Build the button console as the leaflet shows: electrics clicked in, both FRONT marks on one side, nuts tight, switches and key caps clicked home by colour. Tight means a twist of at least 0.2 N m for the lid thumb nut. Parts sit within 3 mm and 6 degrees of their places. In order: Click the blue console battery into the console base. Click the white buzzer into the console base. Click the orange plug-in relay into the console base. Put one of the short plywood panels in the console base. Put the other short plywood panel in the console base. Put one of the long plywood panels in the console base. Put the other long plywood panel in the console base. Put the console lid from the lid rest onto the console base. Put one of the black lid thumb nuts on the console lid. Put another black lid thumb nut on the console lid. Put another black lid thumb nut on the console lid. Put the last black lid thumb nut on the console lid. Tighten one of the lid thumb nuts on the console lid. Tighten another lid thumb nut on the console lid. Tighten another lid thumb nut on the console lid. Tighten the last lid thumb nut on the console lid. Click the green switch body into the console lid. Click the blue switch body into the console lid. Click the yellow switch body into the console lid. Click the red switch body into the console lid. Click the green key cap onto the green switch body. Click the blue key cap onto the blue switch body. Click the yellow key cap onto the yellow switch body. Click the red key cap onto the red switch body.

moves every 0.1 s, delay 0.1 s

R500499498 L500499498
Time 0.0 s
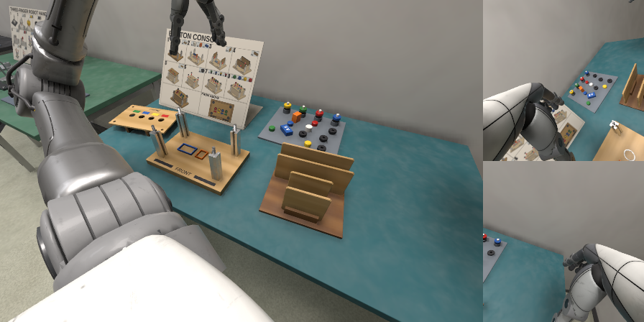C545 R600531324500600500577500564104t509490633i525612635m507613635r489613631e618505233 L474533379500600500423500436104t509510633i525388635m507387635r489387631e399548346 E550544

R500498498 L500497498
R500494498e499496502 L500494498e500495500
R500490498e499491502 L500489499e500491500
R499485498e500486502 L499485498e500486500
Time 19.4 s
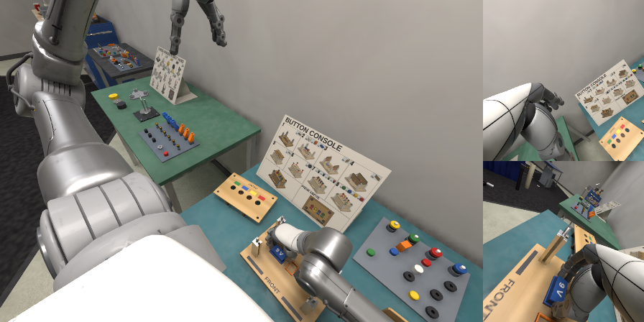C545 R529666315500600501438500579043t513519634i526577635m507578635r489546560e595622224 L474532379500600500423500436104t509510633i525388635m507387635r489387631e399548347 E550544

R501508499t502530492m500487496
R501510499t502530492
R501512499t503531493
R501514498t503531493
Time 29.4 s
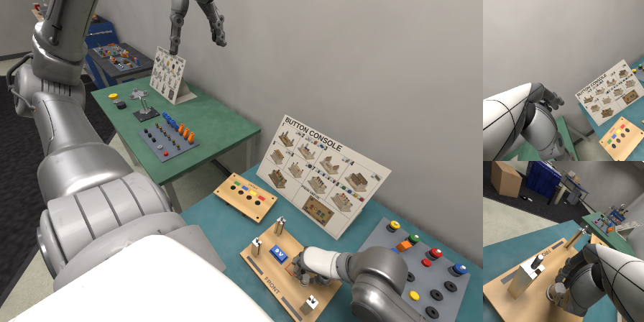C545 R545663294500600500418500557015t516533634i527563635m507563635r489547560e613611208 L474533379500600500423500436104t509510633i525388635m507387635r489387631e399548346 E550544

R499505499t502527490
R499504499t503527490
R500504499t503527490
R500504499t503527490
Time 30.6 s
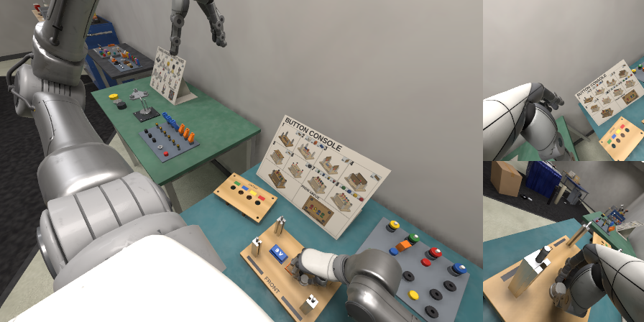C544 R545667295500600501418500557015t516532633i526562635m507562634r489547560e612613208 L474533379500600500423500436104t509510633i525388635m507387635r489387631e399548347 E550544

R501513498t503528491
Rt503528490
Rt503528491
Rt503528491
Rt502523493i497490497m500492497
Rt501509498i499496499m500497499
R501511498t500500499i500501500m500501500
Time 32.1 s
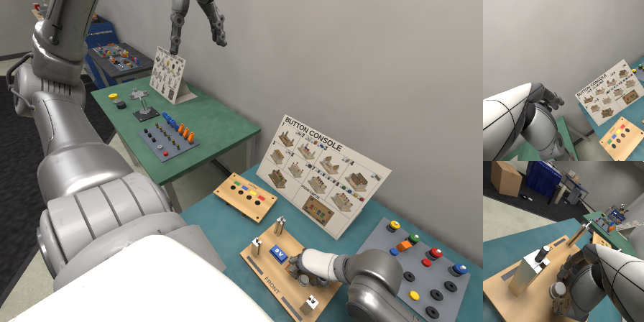C545 R545663295500600500418500558043t514521634i527579635m506581635r489544566e613612208 L474532379500600500423500436104t509510633i525388635m507387635r489387631e399548346 E550544

R510450501500506500500t499495500i499505500m501504500
R520446504500507500500t500499500i500501500r500500503
R533451508500509500500
R545461511500510500500m500499500
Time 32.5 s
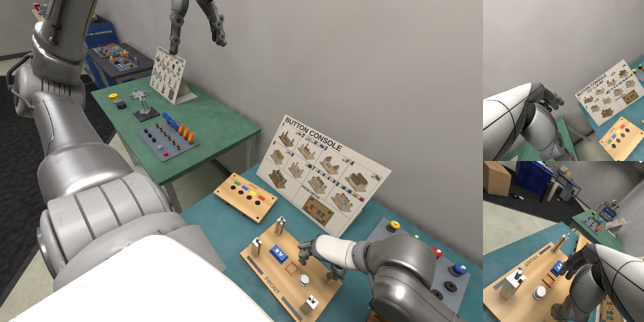C545 R554642297501600500425500566052t513516634i526585635m507585636r489543571e621602208 L474532379500600500423500436104t509510633i525388635m507387635r489387631e399548346 E550544

R554475513500511501500
R558487515500512500500
R560497515500513500500
R561503515500513500500
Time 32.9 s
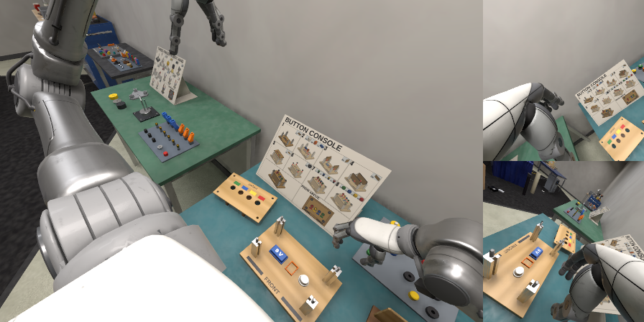C545 R574635302500600500435500576052t513517634i526584635m507585636r489543571e625594205 L474532379500600500423500436104t509510633i525388635m507387635r489387631e399548346 E550544

R562507515500513500500
R561508515500513499500
R560510515500512499500
R560510515501512499500
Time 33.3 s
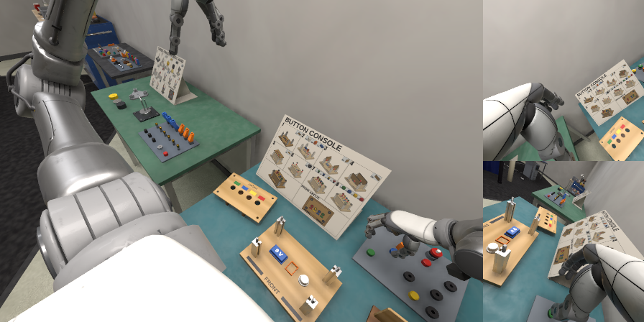C545 R602639310499600499452500588052t513517634i526584635m507585636r489543571e628590202 L474532379500600500423500436104t509510633i525388635m507387635r489387631e399548346 E550544

R560512515501511499500
R559514514501510499500
R552517513500508499500
R543519511500507499500
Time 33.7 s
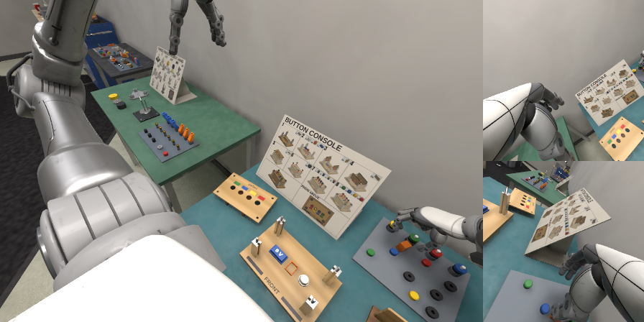C545 R627645316498600499465500594052t513517634i526584635m507585636r489543571e627589207 L474532379500600500423500436104t509510633i525388635m507387635r489387631e398548346 E550544

R529520507501505498500
R517519503501503498500
R507513500
hold
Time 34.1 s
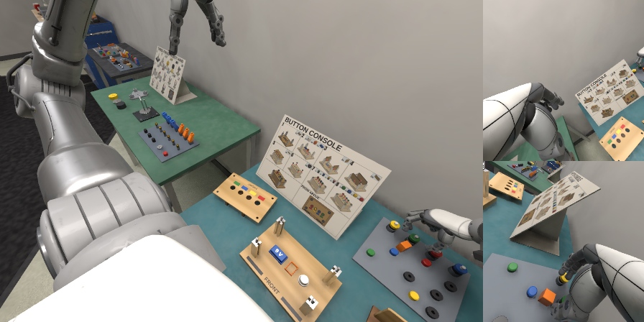C545 R636652319499600500470500595052t513517634i526584635m507585636r489543571e625591211 L474533379500600500423500436104t509510633i525388635m507387635r489387631e398548346 E550544

hold
hold
R500502499t500501500i500498500m500498500
R500505500t501505500i500495500m500495500
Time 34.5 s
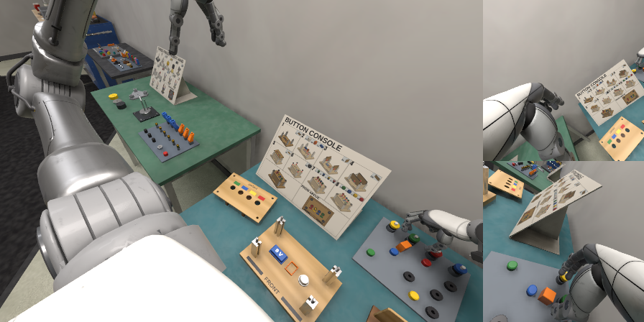C545 R636653319500600500470500595052t513517634i526584635m507585636r489543571e625591211 L474532379500600500423500436104t509510633i525388635m507387635r489387631e398548346 E550544

R499510500i500495500m500495500
R499514501500499500500t501504500i500495500m500494500
R499517500t501504500i500495500m500494500
R499517500i500495500m500494500
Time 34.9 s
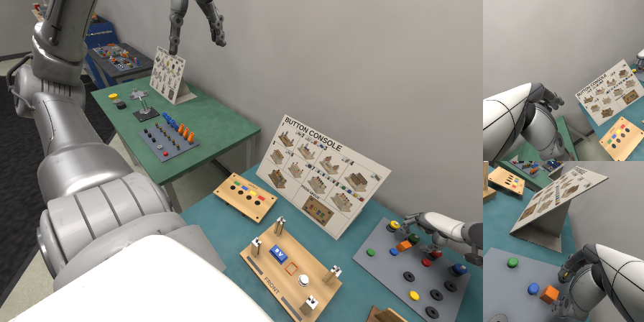C545 R636659320500600500469500595039t514522634i526577636m507577636r489543571e623594213 L474532379500600500423500436104t509510633i525388635m507387635r489387631e398548346 E550544

R500517499t501504500i500495500m500494500
R500515499t501504500i500495500m500494500
R499511499i500495500m500494500
R500507498t501504500i500494500m500494500
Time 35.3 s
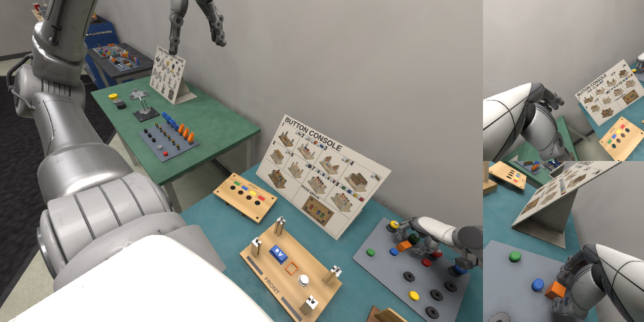C545 R636665320500600500469500595028t515527634i526571636m507570636r489543571e621597214 L474533379500600500423500436104t509510633i525388635m507387635r489387631e398548346 E550544

Rt501504500i500494500m500494500
Rt501504500i500494500m500494500
R499499499t501504501i500494500m500494500
Rt500501500i500498499m500499499
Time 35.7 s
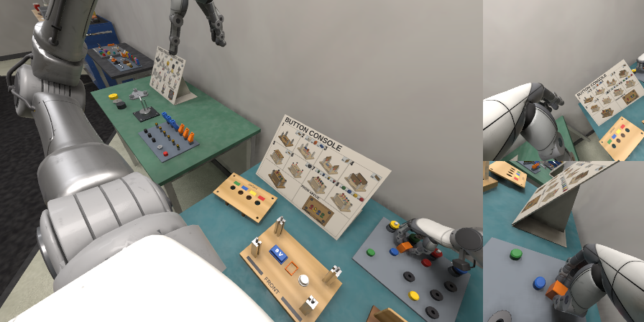C545 R636666320500600500469500595019t515529634i526565636m507564636r489543571e621597214 L474533379500600500423500436104t509510633i525388635m507387635r489387631e398548346 E550544

Rt501511497i499495498m499495497r500500499
R500500498t502522493i498491497m499491495r500500497
Rt503529489i497487495m499487493
Rt503527490r500500497
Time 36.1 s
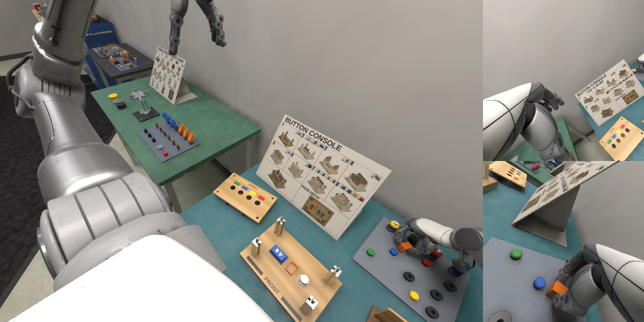C545 R636666320500600500469500595016t515531634i526564636m507563635r489543569e621597214 L474533379500600500423500436104t509510633i525388635m507387635r489387631e398548346 E550544

R500498499t503528490i497485494m499485493r500500497
R499490499t502527491r500500497
R498479499t502527490r500500497
R495467498500498499500t502528490m500486494r500501497
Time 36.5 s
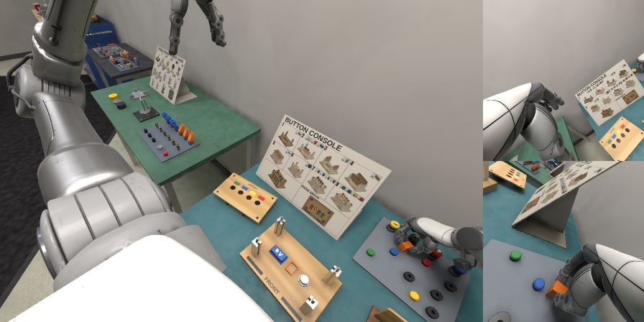C545 R635663320500600500469500595015t515532634i525564635m506562635r489544565e622596213 L474533379500600500423500436104t509510633i525388635m507387635r489387631e398548346 E550544

R488459496500497500500t502528490r500501497
R473456494500496500500t502528490i498486495r500501497e512484488
R459459491500495500500t502528490r500501498e510488487
R448469490500494501500t502528490m498486493e505495489
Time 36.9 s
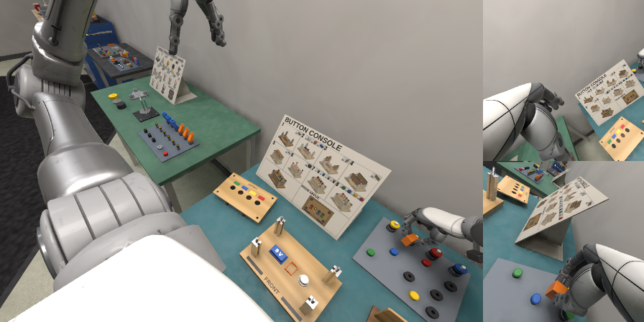C545 R628648318501600500465500594015t515532634i526564635m508563636r489545562e626591210 L474532379500600500423500436104t509510633i525388635m507387635r489387631e398548346 E550544

R441479489500494501500t502528490r500502499e501501493
R437489488500493501500t502528490
R436494487499493501500t502528490
R435498487499492501500t502528490
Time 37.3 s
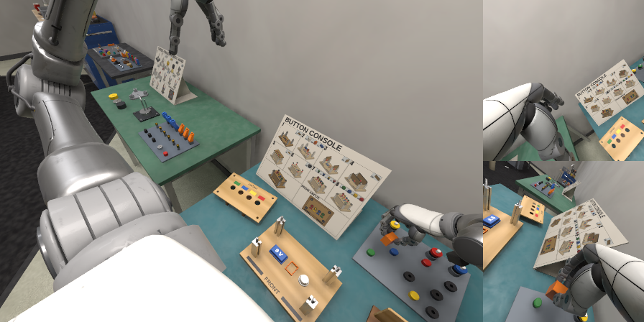C545 R603640314501600501457500590015t515532634i526564635m506563636r489547560e627591205 L474532379500600500423500436104t509510633i525388635m507387635r489387631e399548346 E550544

R435499488500492501500t502528490
R435500488500492501500t502528490
R436501488500493501500t502528490
R436503488500493501500t502528490
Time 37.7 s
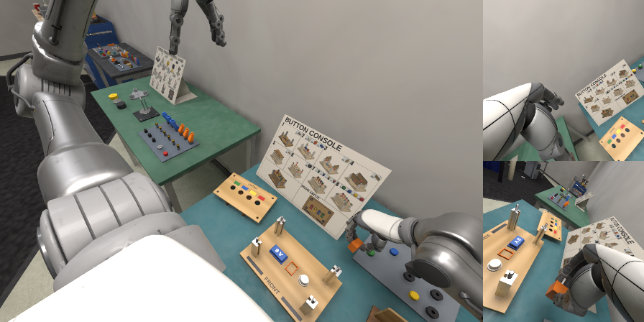C545 R576640310501600501447500585015t515532634i526564635m506563636r489547560e623597207 L474532379500600500423500436104t509510633i525388635m507387635r489387631e399548346 E550544

R437506488499493501500t502528490
R439512488499493501500t501528490
R442518489500494501500t501528490
R453526490500495501500t501528490
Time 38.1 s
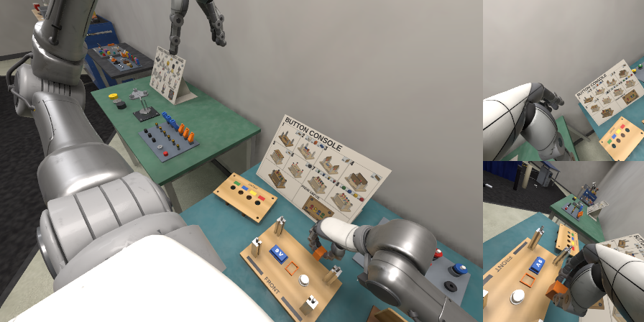C545 R547645305500600500439500579015t515532634i526564635m506563636r489547560e613608215 L474532379500600500423500436104t509510633i525388635m507387635r489387631e399548346 E550544

R466531492500496500500t501528490
R481531495t501528490
R491524497501498500500t501528490
R497513498t501528490
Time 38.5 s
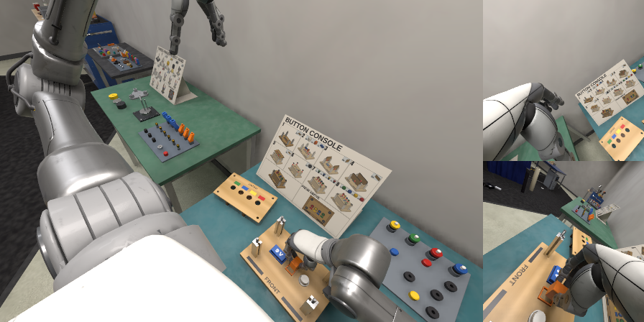C545 R538657303500600500435500576015t515532634i526564635m506563636r489547560e606616215 L474532379500600500423500436104t509510633i525388635m507387635r489387631e399548346 E550544

Rt501528490
R500500499t501528490
Rt501528490
Rt501528490
R500501499t501528490
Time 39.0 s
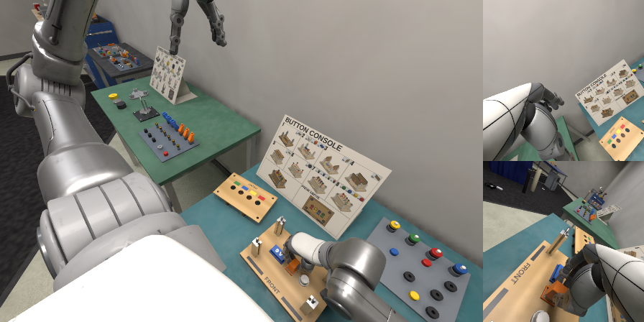C545 R538658303500600500435500576015t515532634i526564635m506563636r489547560e606617214 L474532379500600500423500436104t509510633i525388635m507387635r489387631e399548346 E550544

R500503499t501528490
R500504500t500528490
R500504500t500528490
R499504500t500528490
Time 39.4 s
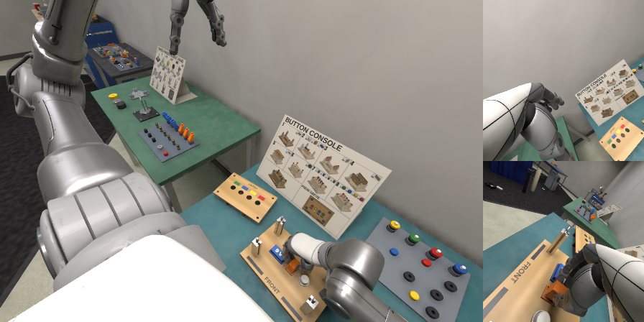C545 R538660304500600500435500576015t515532634i526564635m506563636r489547560e605617214 L474532379500600500423500436104t509510633i525388635m507387635r489387631e399548346 E550544

R499504499t500528490
R500504499t500528490
R500505499t500528490
R500506499t500528490
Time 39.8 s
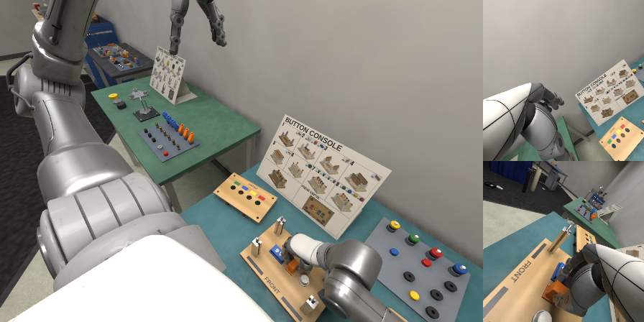C545 R537662304500600500435500576015t515532634i526564635m506562635r489547560e605618214 L474532379500600500423500436104t509510633i525388635m507387635r489387631e399548346 E550544

R500507498t500528490
R500509498t500528490
R500509499t500528490
R500509499t500528490
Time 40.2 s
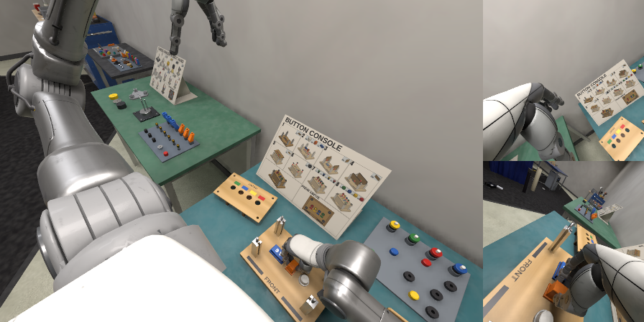C545 R537663304500600500435500576015t515531634i526563635m506562635r489547560e604618214 L474533379500600500423500436104t509510633i525388635m507387635r489387631e399548347 E550544

R501510499500500500500t500529489i498488495m500487494
R501512499t503529490i498487495
R501514498t503529490m499487494
Rt503529490
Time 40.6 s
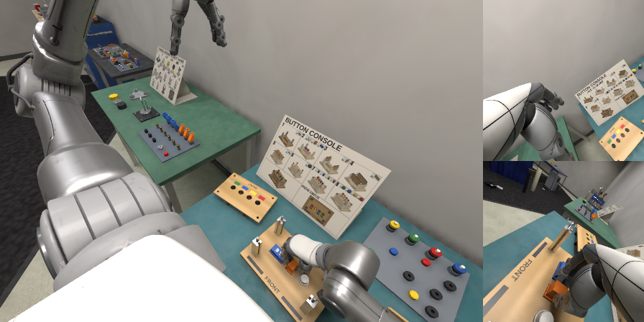C544 R538664305500600501435499576015t515531634i526562635m508561634r489547560e604619214 L474533379500600500423500436104t509510633i525388635m507387635r489387631e399548347 E550544

R501513498t503529490
Rt503529490
Rt503529490
R500500500500500500500t503529490
Rt503529490
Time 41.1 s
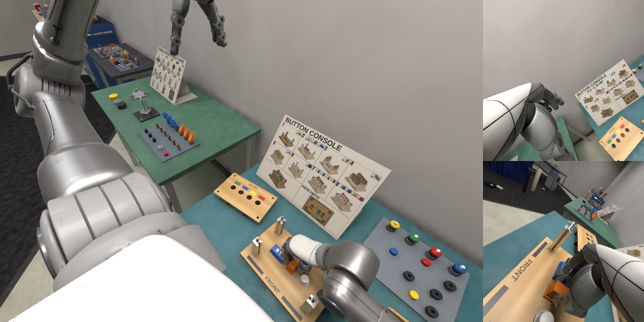C544 R537663305500600500435500576015t515530634i526562635m507561634r489547560e605618215 L474533379500600500423500436104t509510633i525388635m507387635r489387631e399548347 E550544

R500501500t503529490
Rt503530490
Rt503530490
R500499499t503530490
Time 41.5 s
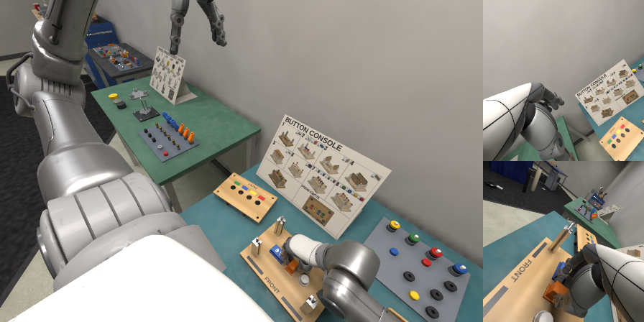C545 R537663304500600501435500576015t515530634i526562635m507561635r489547560e604618214 L474532379500600500423500436104t509510633i525388635m507387635r489387631e399548347 E550544

Rt503530490
Rt503529490
Rt503530489
R500499499t503529489
Rt503529489
Rt503529489
Rt503529490
Rt503525492i497489496m499489494
R500505498t501511498i499495499m500495498
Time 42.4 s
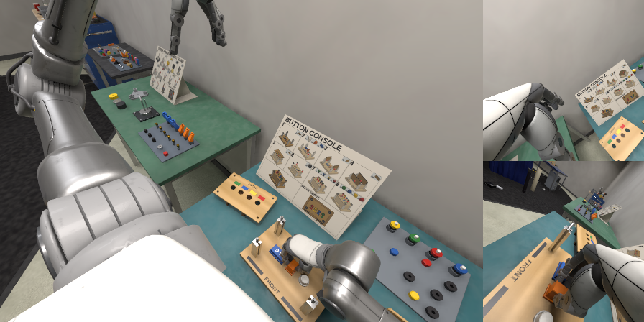C545 R537663304500600501435500576015t515530634i526562635m507561635r489547560e604619214 L474532379500600500423500436104t509510633i525388635m507387635r489387631e399548346 E550544

R501512498t500499500i501500500m501500500
R501513498499500500500i501501500m500501500
R501511498m500501500
Rt500499500i499501500m499501500
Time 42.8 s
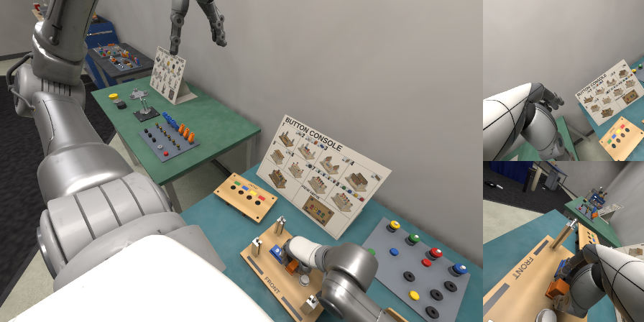C545 R537666304500600500435500576019t515528634i527564635m507562635r489547560e604619213 L474533379500600500423500436104t509510633i525388635m507387635r489387631e399548346 E550544

Rt500499500i499502500m500503501
Rt499496500i500508500m500508501r500499502
Ri500508500m500512501r500498505
Rt500499500m500513501r500499506
